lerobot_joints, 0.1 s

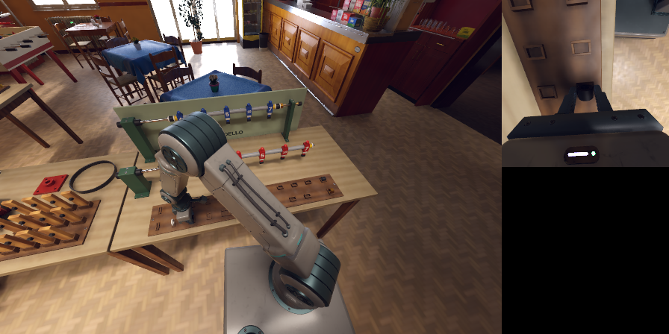R joints -51 44 4 110 -6 27 142, 342 387 33, 0 0 -100, -99 -13 0, 34. Torso joints 537. Base. Camera 1 144 764, 65 -6 -76, -9 -100 0
{"j1.pos": -50.6, "j2.pos": 44.0, "j3.pos": 4.2, "j4.pos": 109.8, "j5.pos": -6.5, "j6.pos": 26.6, "j7.pos": 142.0, "grip.pos": 31, "t1.pos": 536.7, "forward.pos": 0.0, "left.pos": 0.0, "turn_left.pos": 0.0}

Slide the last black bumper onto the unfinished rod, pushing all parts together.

{"j1.pos": -50.7, "j2.pos": 44.7, "j3.pos": 4.0, "j4.pos": 109.7, "j5.pos": -6.4, "j6.pos": 26.1, "j7.pos": 142.0, "grip.pos": 31, "t1.pos": 536.7, "forward.pos": 0.0, "left.pos": 0.0, "turn_left.pos": 0.0}
